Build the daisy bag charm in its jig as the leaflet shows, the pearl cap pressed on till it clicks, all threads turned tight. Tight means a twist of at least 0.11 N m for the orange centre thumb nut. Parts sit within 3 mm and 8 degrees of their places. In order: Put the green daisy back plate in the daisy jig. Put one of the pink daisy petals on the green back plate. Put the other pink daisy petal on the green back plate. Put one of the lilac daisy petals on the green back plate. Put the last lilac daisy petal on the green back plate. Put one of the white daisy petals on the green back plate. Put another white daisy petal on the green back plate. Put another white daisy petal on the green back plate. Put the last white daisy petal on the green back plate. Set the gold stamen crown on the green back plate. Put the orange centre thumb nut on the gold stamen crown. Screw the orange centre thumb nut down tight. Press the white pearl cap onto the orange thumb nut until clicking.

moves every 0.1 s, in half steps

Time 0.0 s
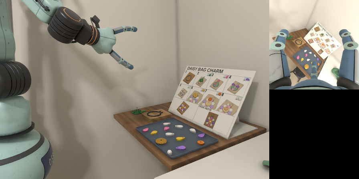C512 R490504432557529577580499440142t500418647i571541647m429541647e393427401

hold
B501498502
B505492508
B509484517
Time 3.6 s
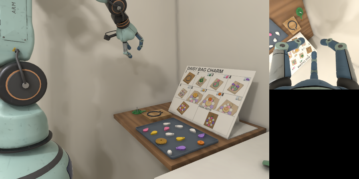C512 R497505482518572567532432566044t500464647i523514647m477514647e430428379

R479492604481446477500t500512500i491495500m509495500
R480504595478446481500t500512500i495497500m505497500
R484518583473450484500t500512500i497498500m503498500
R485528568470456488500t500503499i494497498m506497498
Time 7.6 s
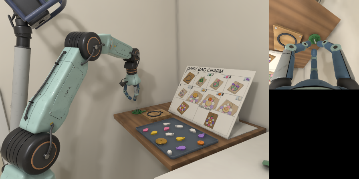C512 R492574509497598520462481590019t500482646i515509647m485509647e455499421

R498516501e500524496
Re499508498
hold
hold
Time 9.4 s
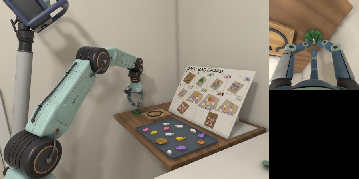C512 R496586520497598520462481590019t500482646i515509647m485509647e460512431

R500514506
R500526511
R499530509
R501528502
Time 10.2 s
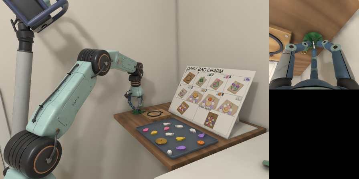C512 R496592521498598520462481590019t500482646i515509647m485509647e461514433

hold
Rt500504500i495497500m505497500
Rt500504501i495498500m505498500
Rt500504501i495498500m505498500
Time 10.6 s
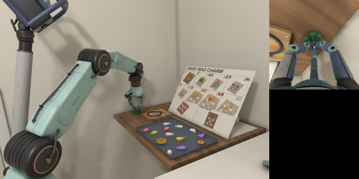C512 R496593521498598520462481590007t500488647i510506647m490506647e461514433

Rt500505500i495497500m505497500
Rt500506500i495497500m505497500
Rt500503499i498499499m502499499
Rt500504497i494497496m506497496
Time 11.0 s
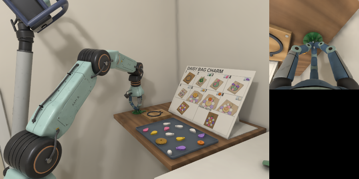C512 R496592521498598520462481590002t500491648i508504648m492505648e461514433

Rt500507495i490494493m510494493
Rt500509495i488493492m512493492
hold
hold
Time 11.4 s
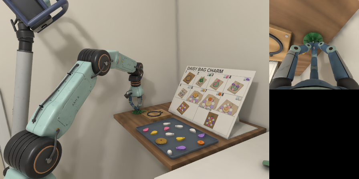C512 R496593521497598520462481590000t500492646i506504647m494504646e461514433

R500490500
R502478499
R505466496
R513460489499498498500
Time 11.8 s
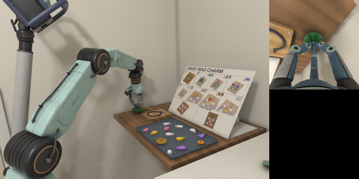C512 R497587520498598520461481590000t500491646i506504646m494504646e460513432

R533470468496492500500
R554484450493488498500
R566496441493486498500
R563498440493488498500
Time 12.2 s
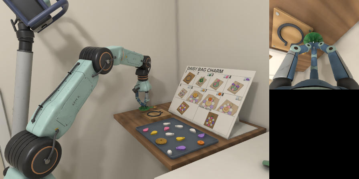C512 R507584511497599516454485588000t500491646i506504646m494504646e464512429

R557500447493488498500
R551502453493490498500
R540506464493492498500
R530506472496494500500
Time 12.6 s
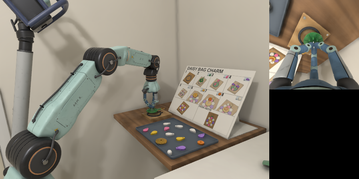C512 R519585501497599511447490584000t500491646i506504646m494504646e468513426

R519510482
R508512493497498499500
R502510499
hold
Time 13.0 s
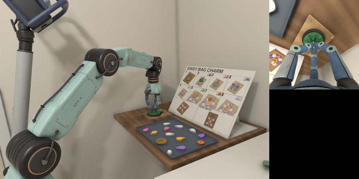C512 R521587499497600509446491584000t500491646i506504646m494504646e469514426

R500502500
hold
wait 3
R500500500498496501500
R499500503494490502500
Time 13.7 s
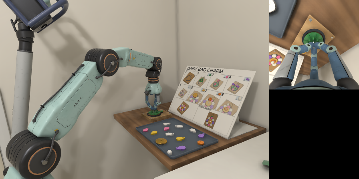C512 R521587499497600509445491583000t500491646i506504646m494504646e470515426

R500502504493488503500
R500506506493488505500
R500508504
R499510503498498501500t500506497i492495495m508496495
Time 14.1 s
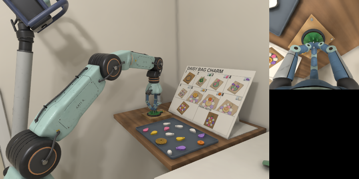C512 R521588500494600504439493579000t500491646i506504646m494504646e471519430

R500506500t500502499i497498498m503499498
R500504500t500499500i501501500m499501500
Rt500497500i502502500m497502500
Rt500495500i504503500m495503501
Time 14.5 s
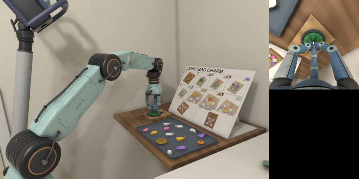C512 R520589500495600504439494579003t500489647i508505647m493504646e471519430

Rt500491499i509505499m492505500
Rt500493500i507504500
Rt500497500
hold
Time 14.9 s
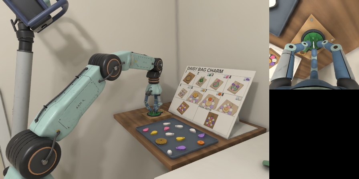C512 R520589500495600504439494579020t500482646i515509646m485509646e471519430

hold
R499482498505500496500
R500464494510500492500
R505462468521504482500
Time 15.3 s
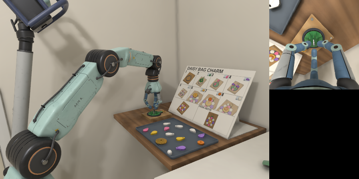C512 R520585499497600507439493579020t500482647i516509646m485509646e469515427

R510472441531508474500
R511478415537510467500
R514492394537512463500
R519506380526514467500
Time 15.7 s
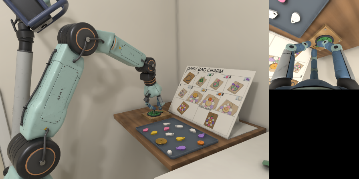C512 R525581480525591534443485581020t500482647i516509646m485509646e456494403

R522514381503516486500
R527520394482516509500
R529524412462512531500
R528528436457508544500
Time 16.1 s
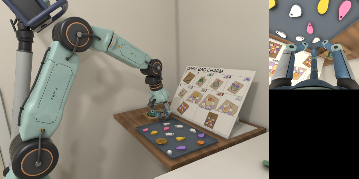C512 R530585458518597518452493587020t500482647i516509647m485509646e455491397

R520532463460506542500
R510528481471504530500
R504516494484502514500
hold
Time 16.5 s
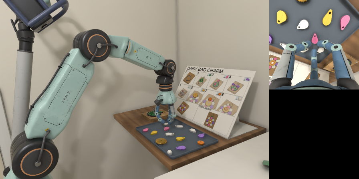C512 R532590454500600500455500589020t500482647i516509647m485509646e466500405

hold
hold
hold
R498514501
R496526500
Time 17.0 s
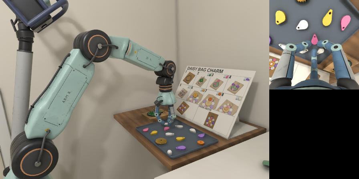C512 R532591454501600500455500589020t500482647i516509647m485509646e467500405

R496530500501500502500
R498524501
R500514500
hold
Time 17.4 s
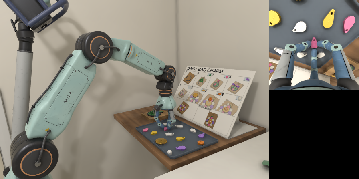C512 R531596454500600500455500589020t500482647i516509647m485509646e468501406

hold
Rt500505500i496497500m503498500
hold
Rt500505500i496497500m504498500
Rt500502499i497498498m502499499
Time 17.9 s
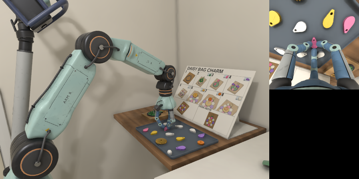C512 R531596454500600500455500589013t500486647i513507647m487508646e468501406

Rt500505497i493496496m507496497
Rt500505498i493496497
hold
hold
hold
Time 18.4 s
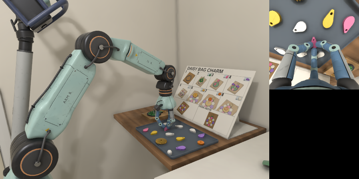C512 R531595454500600500455500589011t500488646i512507647m488507646e468501406

hold
R500494500
R500482500
R500464500
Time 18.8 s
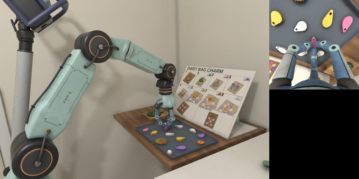C512 R531594454500600500455500589011t500488646i512507647m488507646e467500406

R500450506500502500500
R498446529500508500500
R498452556500518500500
R497470584500526500500
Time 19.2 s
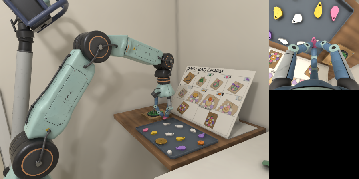C512 R531582462500600500463500593011t500488646i512507647m488507646e466500407

R495488602500532500500
R494498609500534500500
R495500606500534500500
R496500598502530499500
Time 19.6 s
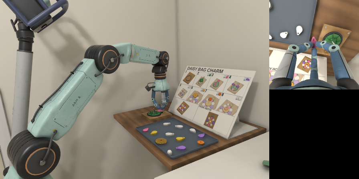C512 R529581485500600499487500599011t500488646i512507647m488507646e471511420

R497500589502528499500
R496502576502524499500
R497508565502520499500
R498516546502514499500
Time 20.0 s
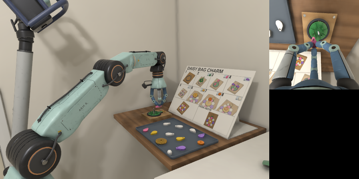C512 R528582501500600500504500600011t500488646i512507647m488507646e474526433

R499526526500510500500
R500526513
R500520504
R500510500
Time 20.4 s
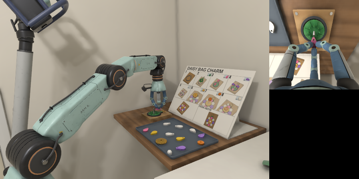C512 R528587503500600500507500600011t500488646i512507647m488507646e475530436

hold
hold
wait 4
R500504500500504500500
R500508500500508500500
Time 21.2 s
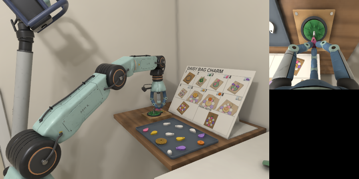C512 R528587503500600500508500600010t500488646i512507647m488507646e475530436

R500512500500508500500
R500514500
R500514500
R500514500t500504498
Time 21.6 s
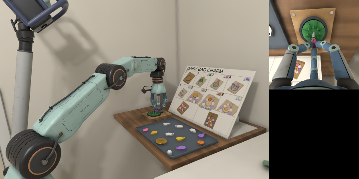C512 R528590503500600500511500599010t500488646i512507647m488507646e475530436

Rt500502498i496498497m504498498
Rt500498500i500500499m500500499
Rt500495500i504502500m497502500
Rt500495501m496502501
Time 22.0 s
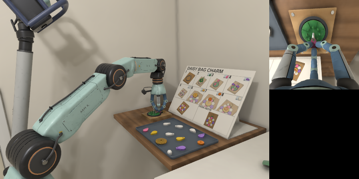C512 R528591503500600500511500599011t500486646i512507646m488507646e475530436

Rt500495501
Rt500498500
hold
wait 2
R500484500504500499500
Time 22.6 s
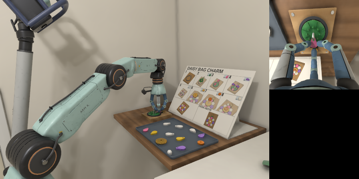C512 R528591503500600500511500599020t500482646i515509647m484509647e475530436

R499466498509502495500
R493454486520516490500
R485454471529532487500
R480462458537546486500
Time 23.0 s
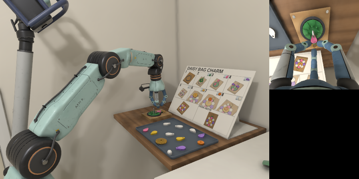C512 R528584502505599510519489598020t500482646i516509647m484509647e469514425

R475480450546558487500
R472496442554566491500
R467502435556572496500
R464506432557578504500
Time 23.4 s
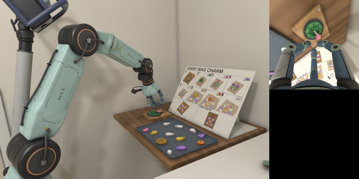C512 R522580489527587541561452563020t500482646i516509647m484509647e454493402

R464508432551578517500
R467508433543576529500
R469508435537576537500
R470508436532574541500
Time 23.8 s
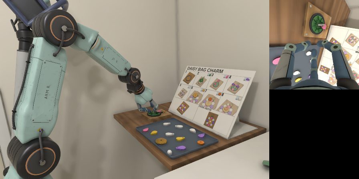C512 R515581475539578549589455500020t500482646i516509647m484509647e443486389

R473508438524574547500
R473510440514576555500
R477512443499580560500
R480512446486580565500
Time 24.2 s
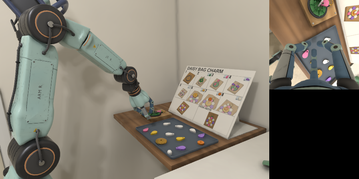C512 R509583461532587537584493446020t500482646i516509647m484509647e439484384

R485514454471572560500
R489518466464560552500
R494524479467542538500
R498526488476524526500
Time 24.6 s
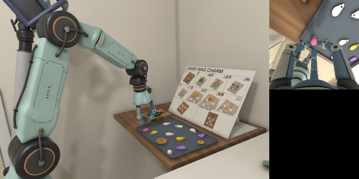C512 R506588453506600507552503415020t500482646i516509647m484509647e448488393

R498518494486512514500
R500508500493504505500
hold
hold
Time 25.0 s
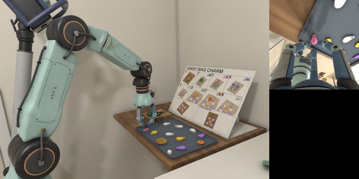C512 R506590452500600500548500412020t500482646i516509647m484509647e451490396

hold
R499512498
R499526498
R499530498
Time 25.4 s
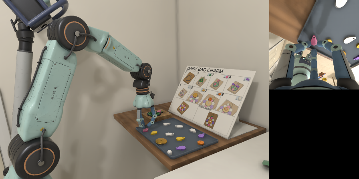C512 R505593451500600500548500412020t500482646i516509647m484509647e452490397

R499526498
R499514498
hold
hold
Rt500505500i496498500m505497500
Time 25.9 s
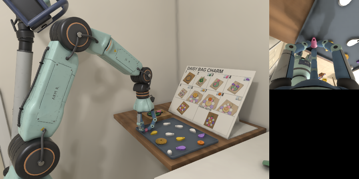C512 R505596451501600500548500412020t500482646i516509647m484509647e453491398

hold
Rt500505500i495498500m505497499
R500502500t500501499i497498498m504498498
Rt500505498i493496496m508496496
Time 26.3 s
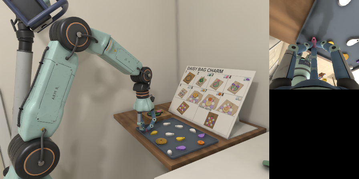C512 R505596451501600500548500412011t500487646i512507647m488506647e453491398

hold
R500502500501500502500i493496497
hold
Rm507496497
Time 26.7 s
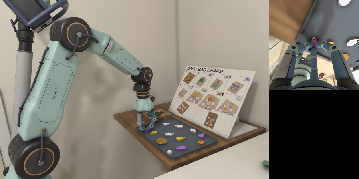C512 R505596451500600501548501412010t500487646i512507646m489506646e453491398

hold
hold
R500492500
R501478502
R501458504t500504498i494497497m505497497
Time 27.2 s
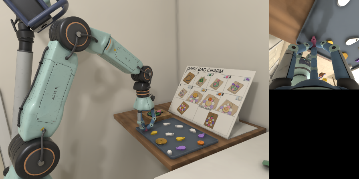C512 R505594451500600500548501412010t500486647i512507647m489506647e452490397

R502444510500504500500t500503499i495497498m505498498
R506444538500514500500
R512456572500526500500
R518476600500536500500
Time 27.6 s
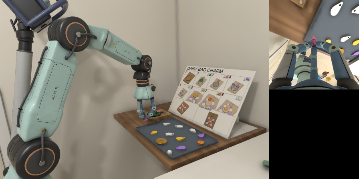C512 R507582460500600501539501408010t500486647i512507647m489506647e453491399

R520492610500540500500
R519498608500540500500t500504498i494497497m505497497
R519500602500538500500t500505498m506497497
R516502588502532499500i493496496m506497496
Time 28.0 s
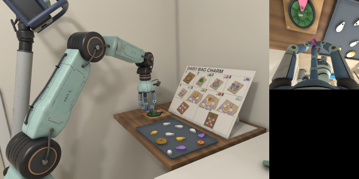C512 R511581483500600499510500401010t500486647i512507647m489506647e461501415

R513504574502528499500
R509514554502520499500
R508526533502512499500
R504528516502506499500t500503498i495497498m505498498
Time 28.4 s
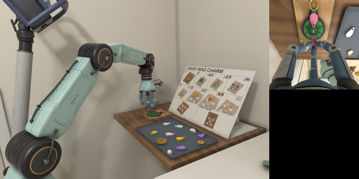C512 R513584495500600500495500400010t500486647i512507647m489506646e465510425

R502520506
R500512500
hold
hold
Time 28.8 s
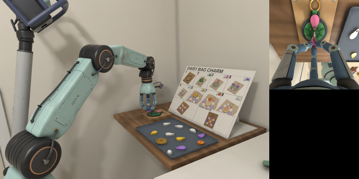C512 R513587496500600501494501400010t500486646i512507647m489506647e465510425

hold
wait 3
R499504496
R495508493500498500500
R496512495
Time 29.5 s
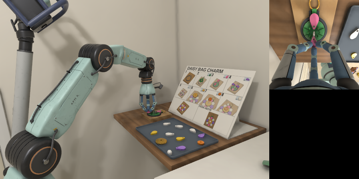C512 R512588495500600501494501400010t500486646i512507647m489506647e465510425

R499514498498498501500
R502514499
R500512500
R500508500t500501499i497499498m502499498
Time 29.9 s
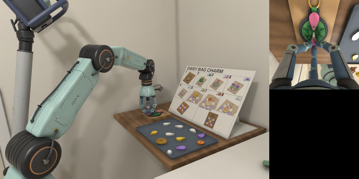C512 R512591495500600500495500400010t500486646i512507647m489506647e465510425

Rt500498500i501501499m498501500
R500500500t500496500i504502499m495503500
Ri505502500
hold
